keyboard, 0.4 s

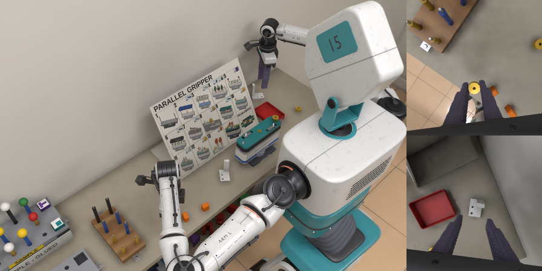R 250 1126 1338, 0 100 0, -14 0 99, 51. L -104 1156 683, 0 100 1, 6 0 100, 23. Base. Camera 2070, 0 74 67, 100 0 0

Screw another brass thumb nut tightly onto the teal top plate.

L> d62 r45 w91 x23
